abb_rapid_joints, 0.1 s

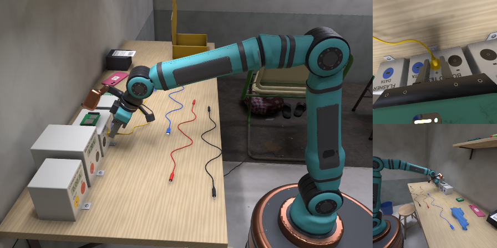R joints -15 9 98 -2 44 3, 823 192 55, 49 10 -87, -22 98 -1, 25. Camera 352 983 675, 21 -81 -55, -96 -26 1
MoveAbsJ [-14.6,8.5,97.5,-2.3,44.0,3.2], vmax, fine, tool0;
g_MoveTo 25.2;

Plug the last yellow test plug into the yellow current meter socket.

MoveAbsJ [-15.1,7.4,95.9,-6.0,46.9,10.8], vmax, fine, tool0;
